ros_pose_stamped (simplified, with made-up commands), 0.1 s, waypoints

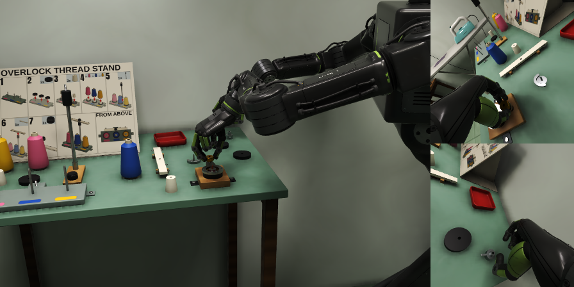R 518 -359 852, 9 -2 -100, 96 -25 9, 17, tips 17 25 107, 18 70 108, 6 44 74, -10 40 66, -22 39 60. L 520 -37 861, 1 -2 -100, -93 -36 0, 17, tips 15 -31 124, 23 -63 125, 6 -64 125, -10 -42 56, -22 -42 51. Base. Camera 285 1137 1332, 17 -92 -34, -98 -18 -1
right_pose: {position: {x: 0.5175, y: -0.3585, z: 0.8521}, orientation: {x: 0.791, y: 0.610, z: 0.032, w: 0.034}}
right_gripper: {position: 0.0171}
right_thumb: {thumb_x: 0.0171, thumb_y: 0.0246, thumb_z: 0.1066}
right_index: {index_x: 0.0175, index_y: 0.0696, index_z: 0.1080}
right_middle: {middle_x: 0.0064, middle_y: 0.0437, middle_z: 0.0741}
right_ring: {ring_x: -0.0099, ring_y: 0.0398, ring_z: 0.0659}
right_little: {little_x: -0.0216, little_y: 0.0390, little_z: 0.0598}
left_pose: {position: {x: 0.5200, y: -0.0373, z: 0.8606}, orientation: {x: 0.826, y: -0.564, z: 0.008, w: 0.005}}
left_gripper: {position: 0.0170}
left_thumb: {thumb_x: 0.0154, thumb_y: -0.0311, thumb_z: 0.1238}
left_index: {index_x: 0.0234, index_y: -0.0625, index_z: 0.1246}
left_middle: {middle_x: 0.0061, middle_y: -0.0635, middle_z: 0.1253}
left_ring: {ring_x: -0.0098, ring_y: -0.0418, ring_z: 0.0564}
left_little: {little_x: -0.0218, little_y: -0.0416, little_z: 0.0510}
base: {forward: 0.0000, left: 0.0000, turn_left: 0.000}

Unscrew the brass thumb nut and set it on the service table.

right_pose: {position: {x: 0.5175, y: -0.3581, z: 0.8520}, orientation: {x: 0.788, y: 0.614, z: 0.029, w: 0.033}}
right_gripper: {position: 0.0177}
right_thumb: {thumb_x: 0.0167, thumb_y: 0.0237, thumb_z: 0.1064}
right_index: {index_x: 0.0182, index_y: 0.0692, index_z: 0.1073}
right_middle: {middle_x: 0.0064, middle_y: 0.0446, middle_z: 0.0728}
right_ring: {ring_x: -0.0100, ring_y: 0.0398, ring_z: 0.0650}
right_little: {little_x: -0.0211, little_y: 0.0388, little_z: 0.0585}
left_pose: {position: {x: 0.5190, y: -0.0370, z: 0.8599}, orientation: {x: 0.938, y: -0.347, z: 0.000, w: 0.002}}
left_gripper: {position: 0.0024}
left_thumb: {thumb_x: 0.0164, thumb_y: -0.0455, thumb_z: 0.1191}
left_index: {index_x: 0.0222, index_y: -0.0563, index_z: 0.1226}
left_middle: {middle_x: 0.0055, middle_y: -0.0556, middle_z: 0.1222}
left_ring: {ring_x: -0.0104, ring_y: -0.0411, ring_z: 0.0572}
left_little: {little_x: -0.0211, little_y: -0.0407, little_z: 0.0515}
base: {forward: 0.0002, left: 0.0004, turn_left: 0.000}
